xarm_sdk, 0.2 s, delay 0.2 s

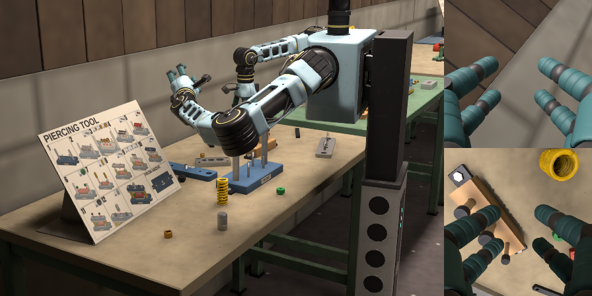R 422 -238 121, 0 0 -100, 75 -67 0, 30, tips 19 -23 131, 19 23 131, -19 23 131, -19 -23 131. L 513 68 322, 44 -86 25, -42 -44 -80, 35, tips 19 26 131, 19 -26 131, -19 -25 131, -19 25 131. Base. Camera -301 1716 665, 37 -88 -30, -92 -38 -1
right.set_servo_cartesian([422.4, -238.1, 120.7, -180.0, 0.1, 48.3])
right.set_gripper_position(226)
right.move_thumb(18.6, -23.0, 131.2)
right.move_index(18.6, 22.9, 131.1)
right.move_middle(-18.6, 22.6, 130.9)
right.move_ring(-18.6, -22.5, 130.9)
left.set_servo_cartesian([512.6, 68.0, 321.9, -72.8, -33.6, -162.6])
left.set_gripper_position(267)
left.move_thumb(18.6, 25.8, 130.6)
left.move_index(18.6, -25.6, 131.2)
left.move_middle(-18.6, -25.4, 131.1)
left.move_ring(-18.6, 25.1, 131.3)
base.move(0.0, 0.0, 0.0)

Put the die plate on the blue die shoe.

right.set_servo_cartesian([423.2, -238.9, 120.2, -179.9, 0.1, 48.3])
right.set_gripper_position(228)
right.move_thumb(18.6, -23.2, 131.3)
right.move_index(18.6, 23.2, 131.1)
right.move_middle(-18.6, 22.9, 131.0)
right.move_ring(-18.6, -22.9, 131.0)
left.set_servo_cartesian([396.7, -81.5, 287.5, -101.3, 49.9, -211.3])
left.set_gripper_position(268)
left.move_index(18.6, -25.9, 131.3)
left.move_middle(-18.6, -25.9, 131.3)
left.move_ring(-18.6, 24.8, 131.0)
base.move(-0.1, 0.0, 0.0)
